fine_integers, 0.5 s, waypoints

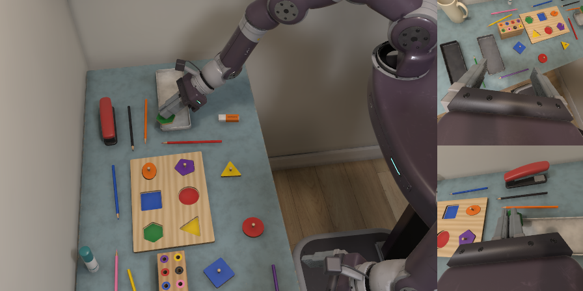R 616 -322 83, 80 14 -58, 16 -99 -1, 7. L 375 271 238, 60 -32 -73, -46 -89 0, 94. Camera 558 564 1072, -6 -60 -80, -99 11 -1
61634,-32181,8272,-27102,-2063,-13988,665,37533,27092,23834,26910,-6594,10579,9400

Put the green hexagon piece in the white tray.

60070,-42440,7405,-27792,-78,-14317,1,37544,27074,23834,26908,-6598,10579,9400
